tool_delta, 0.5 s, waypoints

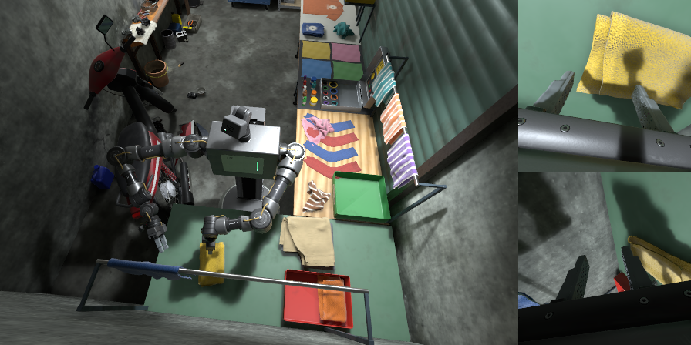R -462 1295 261, 36 45 -82, 4 87 49, 45. L -246 1406 303, -16 98 -13, 12 -12 -99, 79. Base. Camera 2278, 2 88 48, 100 -2 0

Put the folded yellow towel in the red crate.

L511494546 B500500500
